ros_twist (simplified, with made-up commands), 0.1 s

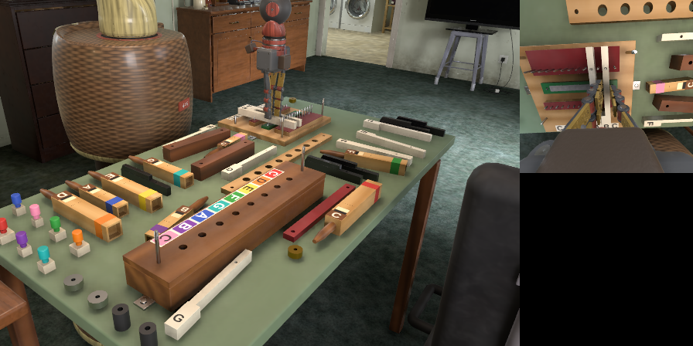R 456 47 63, 0 -1 -100, -28 -96 1, 15. Base. Camera 847 -1108 468, -31 84 -44, 93 35 3

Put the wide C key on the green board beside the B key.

twist: {linear: {x: 0.005, y: 0.001, z: 0.060}, angular: {x: 0.00, y: 0.00, z: 0.00}}
gripper: {position: 0.027}
cmd_vel: {linear: {x: 0.000, y: 0.000}, angular: {z: 0.00}}
